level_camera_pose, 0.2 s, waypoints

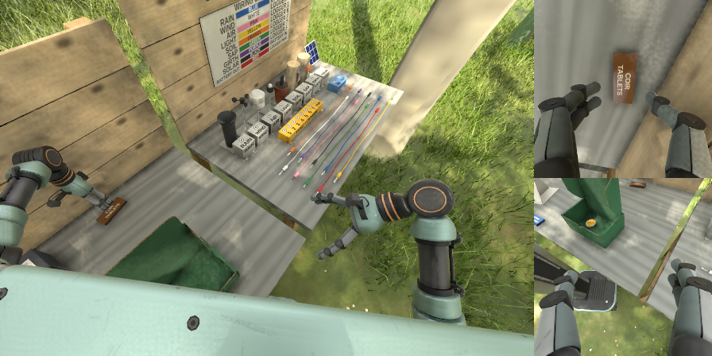R 136 511 199, -74 67 3, 4 1 100, 126, tips 0 -74 146, 12 74 146, -12 73 147. L -603 675 349, 2 100 0, -92 1 39, 62, tips 0 40 146, 12 -39 147, -12 -39 147. Base. Head 7 56. Camera 761, 0 83 56, 100 0 0
R534628300426567503504501600126t500500500i500500500m500500500 L349669337502600500408501539062t500500500i500500500m500500500 B500500500 E500500

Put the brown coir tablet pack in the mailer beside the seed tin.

L349682337501600499408501538060t500498500i500502500m500502500 B500500499 E499500
